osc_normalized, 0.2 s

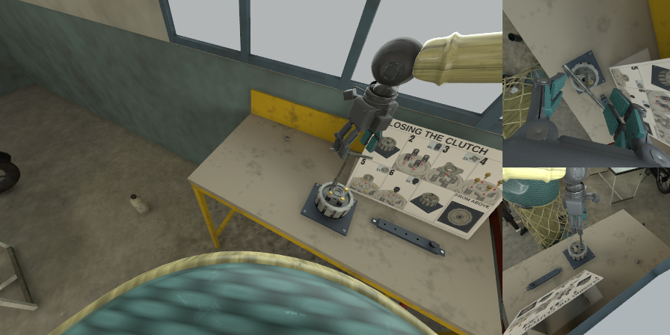R 591 -206 303, 0 -1 -100, 41 -91 1, 76. Base. Camera 126 11 729, 63 10 -77, 15 -99 0

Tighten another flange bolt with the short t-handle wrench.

[0.003, -0.006, -0.006, 0.000, 0.000, 0.209, -0.36, 0.000, 0.000, 0.000]
